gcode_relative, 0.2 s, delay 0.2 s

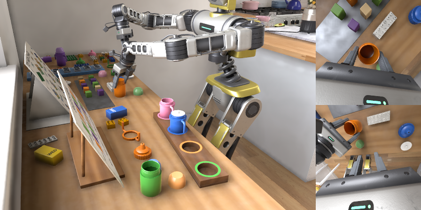R 399 -276 192, -7 22 -97, 3 -97 -22, 34. L 471 -189 65, 20 -35 -91, -88 -48 0, 56. Base. Camera 821 1077 543, -37 -83 -42, -92 40 1

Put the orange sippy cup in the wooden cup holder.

T2 G91 G1 X-3.2 Y6.1 Z36.4 A0.0 B0.0 C0.2 S46.4
